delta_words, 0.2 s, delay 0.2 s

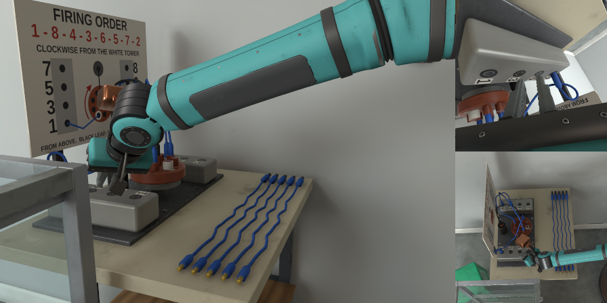R -244 230 733, -46 67 58, -86 -18 -48, 18. Camera 1142, 0 22 97, 100 0 0

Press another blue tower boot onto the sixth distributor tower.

R right 59 up 1 near 39 tipnear 18 cw 9 tipright 4
